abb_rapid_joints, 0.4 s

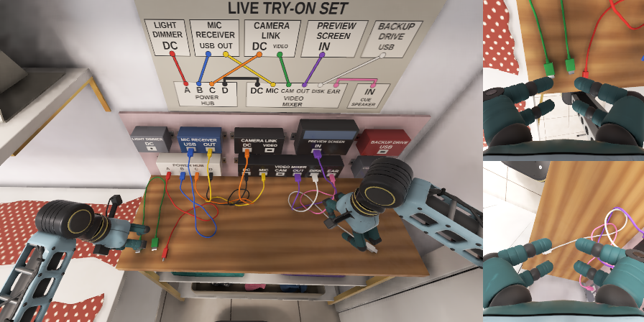R joints 18 63 -32 133 58 -99 27, 359 -262 153, 7 -5 -100, 91 41 5, 28, tips 19 -22 109, 19 22 109, -19 22 109, -19 -23 109. L joints -20 30 10 128 40 -96 101, 348 302 82, 17 -16 -97, -3 -99 16, 24, tips 19 21 110, 19 -20 109, -19 -20 109, -19 20 109. Torso joints 833. Base. Head 0 49. Camera 130 0 671, 66 0 -75, 0 -100 0
T_ROB_R: MoveAbsJ [18.0,63.2,-31.7,132.7,58.4,-98.6,27.3], vmax, fine, tool0;
T_ROB_R: g_MoveTo 27.6;
T_ROB_R: Set_thumb [18.6,-21.7,109.1];
T_ROB_R: Set_index [18.6,22.1,108.8];
T_ROB_R: Set_middle [-18.6,22.2,108.7];
T_ROB_R: Set_ring [-18.6,-22.6,108.9];
T_ROB_L: MoveAbsJ [-20.4,29.9,10.5,127.6,40.4,-95.6,101.2], vmax, fine, tool0;
T_ROB_L: g_MoveTo 24.5;
T_ROB_L: Set_thumb [18.6,20.6,109.6];
T_ROB_L: Set_index [18.6,-20.1,109.3];
T_ROB_L: Set_middle [-18.6,-20.2,109.1];
T_ROB_L: Set_ring [-18.6,20.4,108.8];
Set_torso [832.8];
Set_base [0.0,0.0,0.0];
Set_head [0.1,48.6];

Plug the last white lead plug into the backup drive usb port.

T_ROB_R: MoveAbsJ [6.9,68.5,-24.8,123.5,61.1,-89.6,46.4], vmax, fine, tool0;
T_ROB_R: g_MoveTo 27.9;
T_ROB_R: Set_thumb [18.6,-21.3,108.5];
T_ROB_R: Set_index [18.6,22.6,108.6];
T_ROB_R: Set_middle [-18.6,21.9,108.6];
T_ROB_R: Set_ring [-18.6,-22.4,108.8];
T_ROB_L: g_MoveTo 24.4;
T_ROB_L: Set_thumb [18.6,21.1,109.0];
T_ROB_L: Set_index [18.6,-20.1,109.4];
T_ROB_L: Set_middle [-18.6,-20.0,109.1];
T_ROB_L: Set_ring [-18.6,20.4,108.7];
Set_base [0.0,0.1,0.0];
